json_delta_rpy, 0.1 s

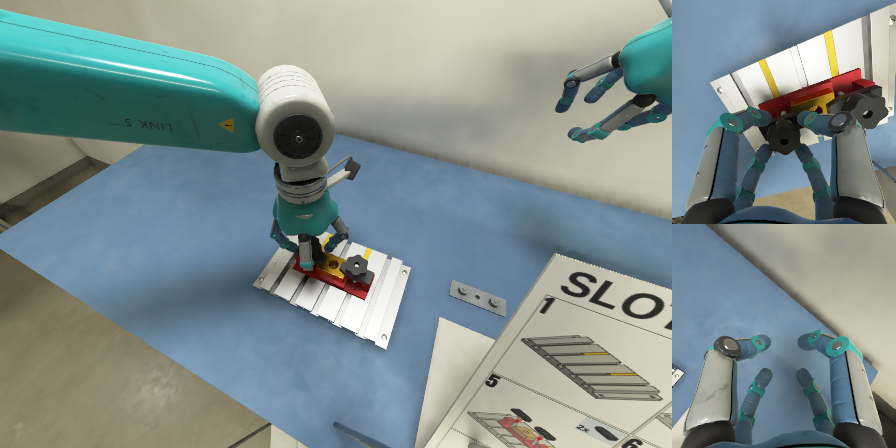R 432 -376 244, 49 -11 -86, -53 -83 -20, 43, tips 0 -28 123, 28 0 123, 0 28 123, -28 0 123. L 366 11 80, -2 0 -100, -11 -99 0, 42, tips 0 28 123, 28 0 123, 0 -27 123, -27 0 123. Base. Head -6 52. Camera 151 -8 410, 61 -6 -79, -10 -99 0

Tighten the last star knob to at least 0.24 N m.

{"left": {"position": {"x": 0.1, "y": 0.4, "z": 0.5}, "rotation": {"roll": 0.2, "pitch": 0.0, "yaw": 11.1}}}
